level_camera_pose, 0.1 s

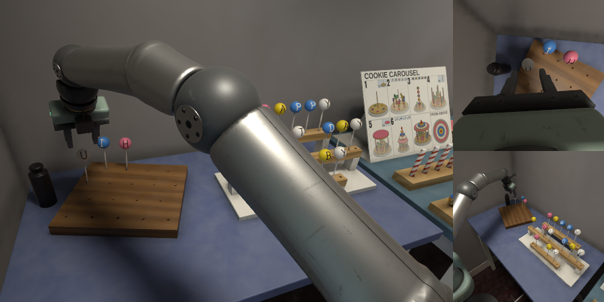R -329 373 620, -26 91 32, 84 5 54, 46. Base. Camera 543, 3 52 85, 100 -6 0
R418593405474591532584505554046 B500500500

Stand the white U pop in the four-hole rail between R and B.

R417596406474591532584506554046
